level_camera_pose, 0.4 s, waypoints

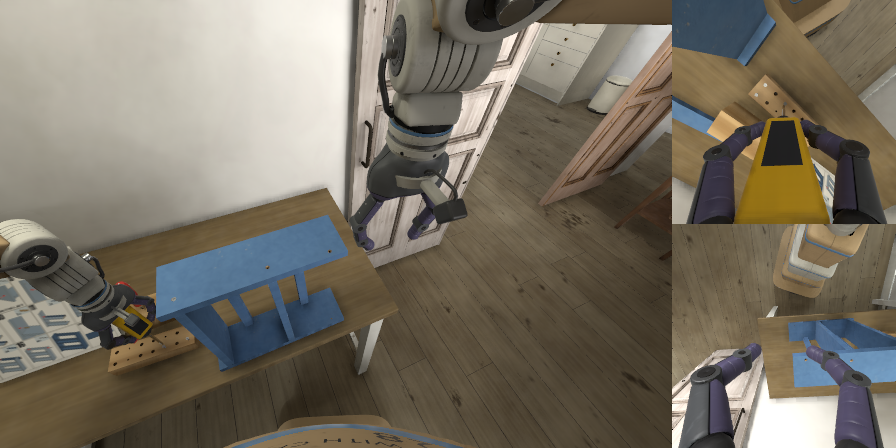R 80 302 244, 0 100 0, -96 0 -28, 52, tips 0 -35 146, 0 34 147. L -451 631 237, 1 100 0, -39 0 -92, 34, tips 0 25 145, 0 -26 146. Base. Camera 813, 0 75 66, 100 0 0
R520575311500600500404500472052t500500500i500500500 L387658309501600500461500408034t500500500i500500500 B500500500

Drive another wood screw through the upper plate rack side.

L387659309501600499461499408020t500463481i500552468
